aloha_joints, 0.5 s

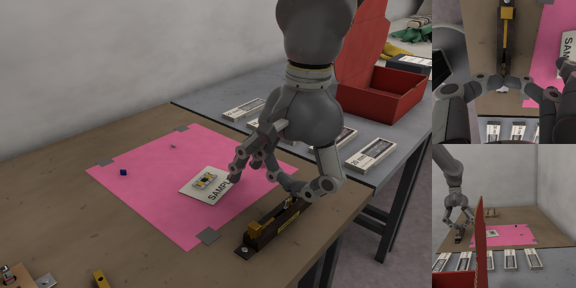R joints -23 20 -3 124 -9 41 17, 467 153 50, 1 0 -100, 99 -15 1, 0, tips 0 -12 159, 30 95 176, 0 8 161, -30 95 176. Torso joints 687. Base. Camera 316 577 379, 50 -71 -49, -82 -58 0
[-0.405, 0.352, -0.050, 2.162, -0.156, 0.722, 0.301, 0.00, 0.000, -0.012, 0.159, 0.030, 0.095, 0.176, 0.000, 0.008, 0.161, -0.030, 0.095, 0.176, 0.687, 0.000, 0.000, 0.000]

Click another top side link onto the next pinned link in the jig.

[-0.400, 0.362, -0.050, 2.168, -0.149, 0.704, 0.300, 0.00, 0.000, 0.002, 0.149, 0.030, 0.095, 0.176, 0.000, -0.014, 0.145, -0.030, 0.096, 0.176, 0.687, 0.000, 0.000, 0.000]
